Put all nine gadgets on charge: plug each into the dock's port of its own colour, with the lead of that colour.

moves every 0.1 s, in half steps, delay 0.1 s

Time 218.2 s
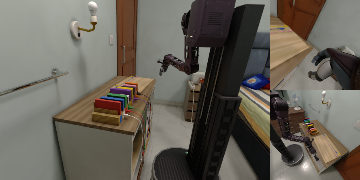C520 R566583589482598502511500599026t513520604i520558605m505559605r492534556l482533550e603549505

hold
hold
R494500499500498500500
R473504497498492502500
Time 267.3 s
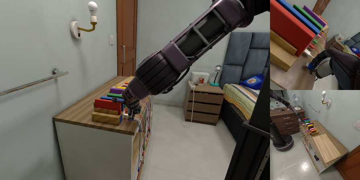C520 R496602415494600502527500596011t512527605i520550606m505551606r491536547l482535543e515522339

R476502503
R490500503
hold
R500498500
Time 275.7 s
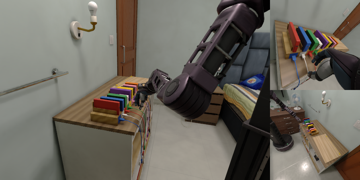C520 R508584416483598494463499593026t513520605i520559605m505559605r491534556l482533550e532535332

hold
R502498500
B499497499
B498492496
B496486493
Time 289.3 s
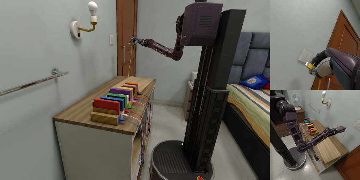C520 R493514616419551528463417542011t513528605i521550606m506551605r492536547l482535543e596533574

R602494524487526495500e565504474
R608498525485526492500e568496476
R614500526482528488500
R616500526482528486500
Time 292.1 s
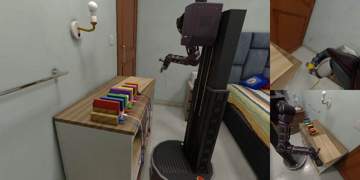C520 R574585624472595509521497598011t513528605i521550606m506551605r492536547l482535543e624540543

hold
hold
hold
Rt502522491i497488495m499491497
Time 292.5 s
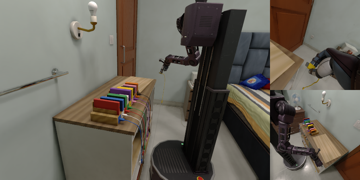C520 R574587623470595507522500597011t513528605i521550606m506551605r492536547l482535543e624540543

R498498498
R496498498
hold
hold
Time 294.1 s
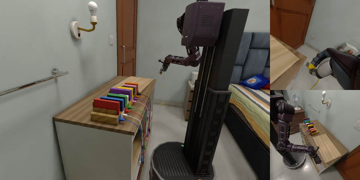C520 R571586615470595506521500598011t512528604i520551605m506552606r492536547l482535543e622540537

B507544512
B508549513
B508554515
Rt504521491m499490495 B509559517
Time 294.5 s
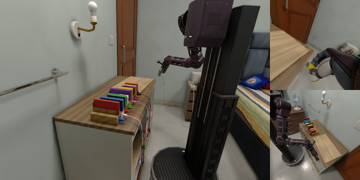C520 R564586594470595505517500599011t512528604i520551605m506552606r492536547l482535543e618540519

B509564518
B510566518
B510568519
B511569520
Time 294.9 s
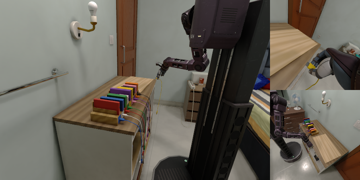C520 R555586563470595504512500599010t513528604i520551605m505551605r492536547l482535543e613540492

B511570520
B510571520
B510569519
B510567518
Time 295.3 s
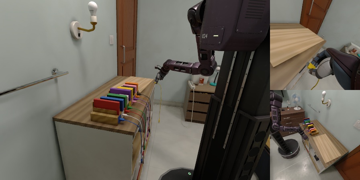C520 R547586528470595502505500600010t513528604i520551605m505551605r492536547l482535543e610540462

Rt502521492 B510564518
R498500498 B509560517
B509556516
B508551514
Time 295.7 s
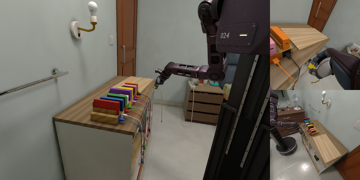C520 R542586497469595500500500600011t513528604i520551605m505551605r492536547l482535543e608540434

B507546513
B506540511
B505533509
B504526507
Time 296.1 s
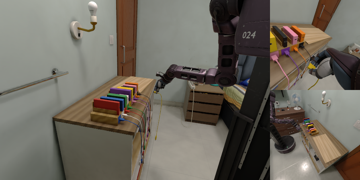C520 R539586475469595499496500600011t513528604i520551605m505551605r492536547l482535543e608540413

B503518505
B502510503
hold
hold
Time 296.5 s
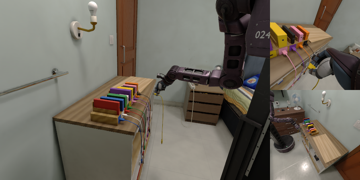C520 R539586467469595499495500600011t513528604i520551605m505551605r492536547l482535543e608540404

hold
hold
hold
hold
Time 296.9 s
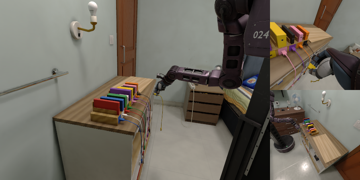C520 R539586468469595499495500600011t513528604i520551605m505551605r492536547l482535543e608540404

Rt501521492
hold
hold
hold
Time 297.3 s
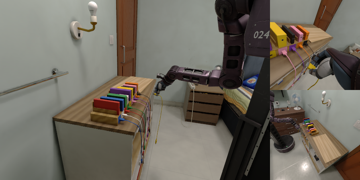C520 R539586468469595499495500600011t512528604i520550605m505551605r492536547l482535543e608540404

hold
hold
hold
hold
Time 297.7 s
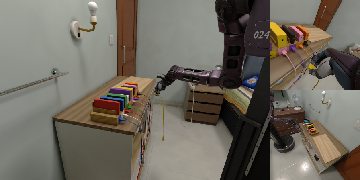C520 R539586468469595499495500600011t512528604i520550605m505551605r492536547l482535543e608540404

hold
hold
hold
hold
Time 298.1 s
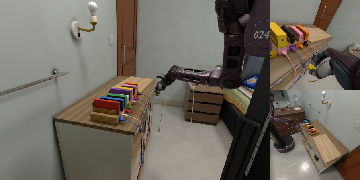C520 R539586468469595499495500600011t512528604i520550605m505551605r492536547l482535543e608540404

hold
hold
hold
hold
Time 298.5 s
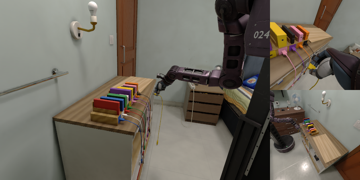C520 R539586468469595499495500600011t512528604i520550605m505551605r492536547l482535543e608540404

hold
hold
hold
hold
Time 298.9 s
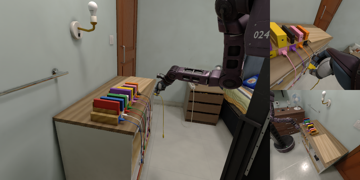C520 R539586468469595499495500600011t512528604i520550605m505551605r492536547l482535543e608540404

Rt503522491i499489496
hold
hold
hold
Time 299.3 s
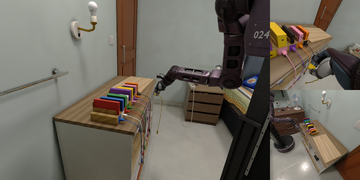C520 R539586468469595499495500600010t512528604i521550605m505551605r492536547l482535543e608540404

hold
hold
hold
hold
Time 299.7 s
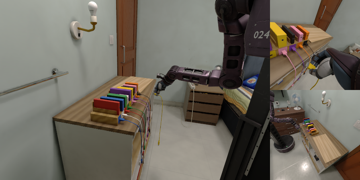C520 R539586468469595499495500600010t512528604i521550605m505552605r492536547l482535543e608540404

hold
hold
Rt504522492i497489496
hold
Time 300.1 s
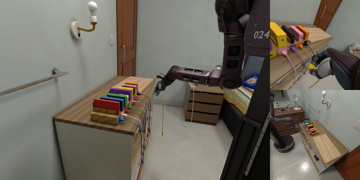C520 R539586468469595499495500600010t512528604i521550605m505552605r492536547l482535543e608540404

hold
hold
hold
hold
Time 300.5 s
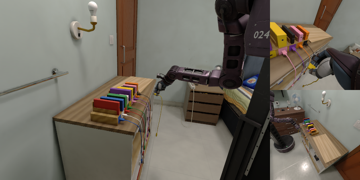C520 R539586468469595499495500600011t513528605i520551605m505551605r492536547l482535543e608540404

hold
hold
hold
hold
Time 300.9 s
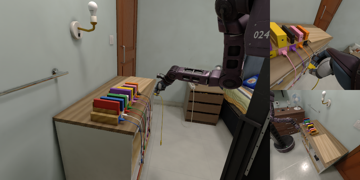C520 R539586468469595499495500600011t513528605i520551605m505551605r492536547l482535543e608540404

hold
hold
hold
hold
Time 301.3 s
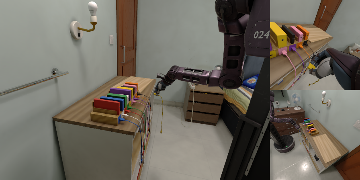C520 R539586468469595499495500600011t513528605i520551605m505551605r492536547l482535543e608540404

hold
hold
hold
hold
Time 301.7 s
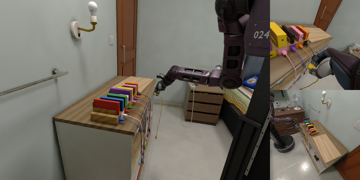C520 R539586468469595499495500600011t513528605i520551605m505551605r492536547l482535543e608540404

hold
R460520489499512490500
R421538479498526482500
R400544474499532478500
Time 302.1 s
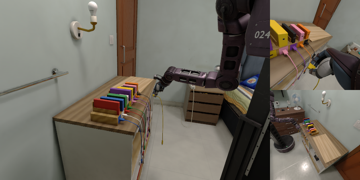C520 R534589467473596499501501600011t513528605i520551605m505551605r492536547l482535543e604542404

R400544474499532476500
R404544475499532476500
R409540479499530478500
R422526489500520486500e377478497
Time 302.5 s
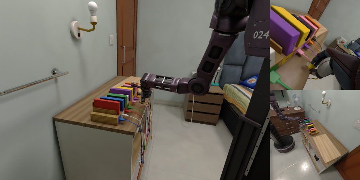C520 R513600462491600503525500597011t513528605i520551605m505551605r492536547l482535543e573547401

R439516499499510492500
R466508500
R486500500
R496498500
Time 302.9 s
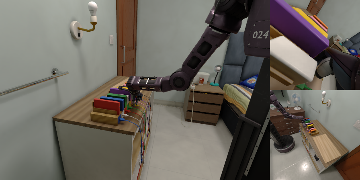C520 R502603462497600503532499595011t513528605i520551605m505551605r492536547l482535543e553543401

R498498500
hold
hold
hold
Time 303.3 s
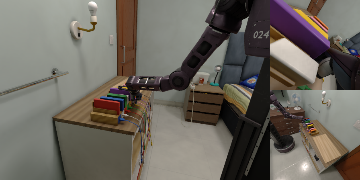C520 R502603462496600503532499595011t513528605i520551605m505551605r492536547l482535543e552542402

hold
hold
hold
R504500498
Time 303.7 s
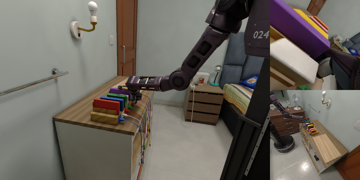C520 R502603462496600503532499595011t513528605i520551605m505551605r492536547l482535543e552542402

hold
hold
hold
hold
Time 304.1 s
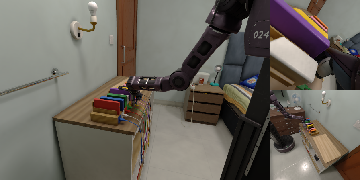C520 R502603462496600503532499595011t513528605i520551605m505551605r492536547l482535543e552542402

hold
R496498500
R494498503
R494498503
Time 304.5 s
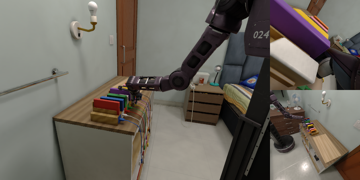C520 R501603462496600503532499595011t513528605i520551605m505551605r492536547l482535543e552542402

R496498500
R496498498
R496498500
hold
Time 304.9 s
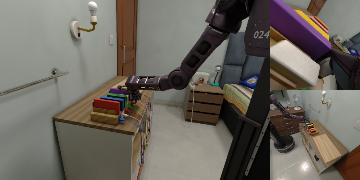C520 R501603463496600503532499595011t512528605i520550605m505552605r492536547l482535543e551542402

R496496500
R496496498
R495496495
R495498493
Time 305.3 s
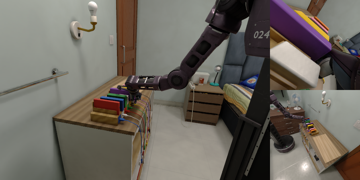C520 R501603463496600503532499595011t511528605i520550605m505552605r492536547l482535543e550541402

R497502494
R498504496
R498504498
R498502502
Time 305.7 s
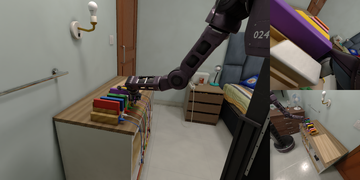C520 R501603462496600503532499595011t512528605i520551606m505551605r492536547l482535543e550541402

R498500504
R498498504
R500496504
hold
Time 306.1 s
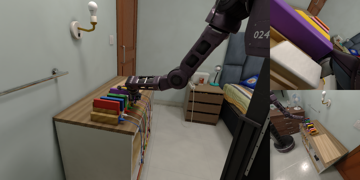C520 R501603463496600503531499595011t511527605i520550605m505552605r492536547l482535543e550541403

hold
Rt506522491
hold
R500498502
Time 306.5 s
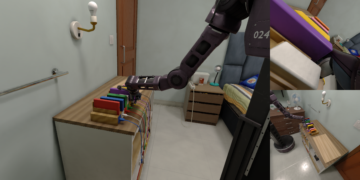C520 R501603463496600503531499595011t511527605i520549605m505552605r492536547l482535543e550541403

hold
hold
Rt507523491
hold
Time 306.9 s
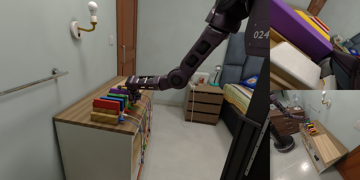C520 R501603463496600502531499595011t511527605i520549605m505552605r492536547l482535543e550541403

R500498498t508530486i497487495m499487494
R498498496t509532484i497486494m499486493
R495498495i497485494
R493498495
R489498495
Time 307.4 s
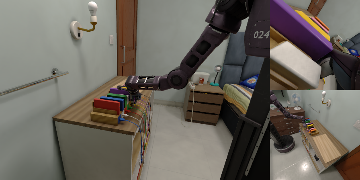C520 R500603463496600503531499595010t511528604i518550605m504552605r492536547l482535543e550541403

R484498500i499483492
R482498502
R482498502
R482500500
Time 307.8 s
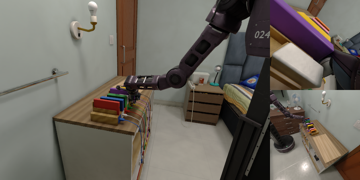C520 R499603463497600503532499595010t511529604i518551605m504552605r492536547l482535543e548540403

hold
hold
hold
R494498497t504516494i500491497m500492497
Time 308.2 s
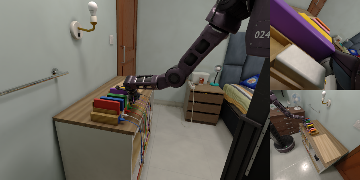C520 R498603463497600503532499595010t511529604i519551605m504552605r492536547l482535543e547540403

R500498496t500499500i500499500m500499500
R499498494t500498500i500502500m500502500
R499496494t500496500i499504500m500504500
R503486494500498500500t501492500i500507499m500507499r500500501l500500501
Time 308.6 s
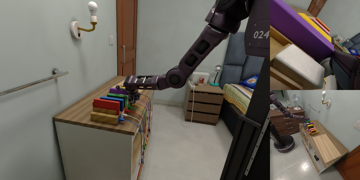C520 R498603463496600503532499595013t511527604i519553606m504553606r492536547l482535543e548540403

R511474495500496500500t501493500i500506499m501506499r500497503l501498502e518512486
R528470495500486502500t501496500m501504499r500499504l500499504e539524475
R544474495501474506500i501501500m501500500r500497504l500499503e568530476
R554476495501468506500r500500505
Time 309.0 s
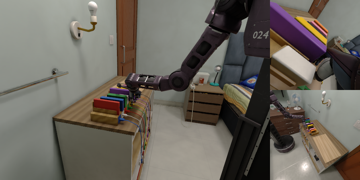C520 R501598462495600502527499596027t512520604i519559605m505560605r492534549l482533545e553544399

R558476495499466506500i501499500l500500503e599518504
R558478495499464508500e604510512
R558478493499464508500r500500502e602502512
R558476493499464508500
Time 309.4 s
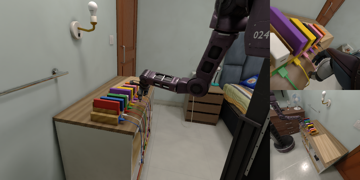C520 R514593461489599500498500600026t512520604i520559605m505559605r492534554l482533549e579548399

R558478493499464506500l501499501
R556478495501464506500
R552480494499468506500
R532486496498480504500
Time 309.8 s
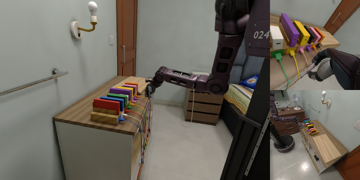C520 R525588460485599497474500597026t512520604i520559605m505559605r492534555l482533550e595545401

R512494497
hold
hold
hold
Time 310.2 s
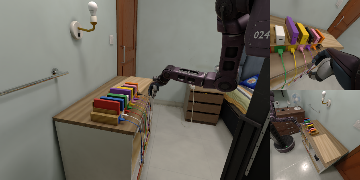C520 R530587459483598494466500594026t512520604i520559605m505559605r492534555l482532550e602543403

hold
R498500498
R498502498
hold
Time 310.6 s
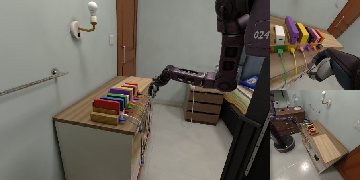C520 R529587459484598494466500594026t512520604i520559605m505559605r492534555l482532550e602543403

hold
hold
B500500498
B501501492
B502502482
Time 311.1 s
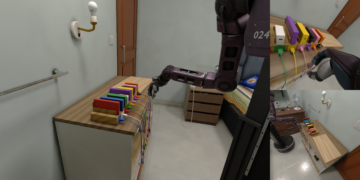C520 R530587460484598494466500594026t512520604i520559605m505559605r492534555l482532550e602543403

B503503472
B504504463
B506505455
B507505447
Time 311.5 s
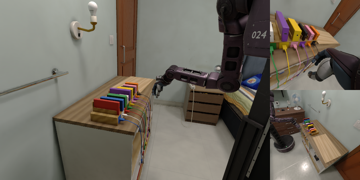C520 R538587464483598496474500597026t512520604i520559605m505559605r492534555l482532550e606543401

B507506440
B508506435
B509507430
B509507425
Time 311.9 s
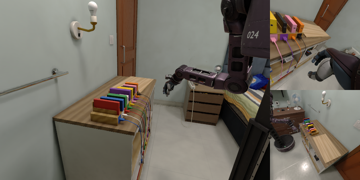C520 R561587472483598499494500600026t512520604i520559605m505559605r492534555l482532550e615543396

B509508422
B509508421
B510508420
B510508419
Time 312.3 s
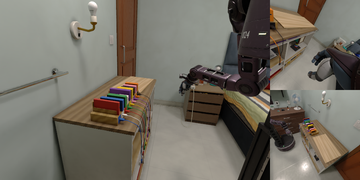C520 R585587475483598503515500599026t512520604i520559605m505559605r492534555l482532550e622543390

B510507422
B509507425
B509507428
B508507432
